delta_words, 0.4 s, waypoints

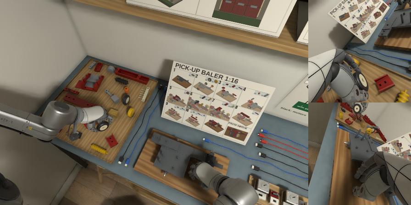R 160 808 145, 0 100 0, -58 0 81, 20, tips 16 32 134, 25 69 135, 6 69 135, -11 69 131. L -244 742 360, -1 100 1, -80 0 -60, 32, tips 13 -17 134, 17 -81 136, 7 -49 68, -11 -46 61. Base. Camera 852, -2 84 54, 100 2 0

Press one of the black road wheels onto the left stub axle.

R right 0 tipaway 0 close 1t500501500i500500500m500499500r500501500 L right 154 up 19 near 14 tipaway 1 cw 26 close 15t505456486i505546482m500500500r500500500 B500500500
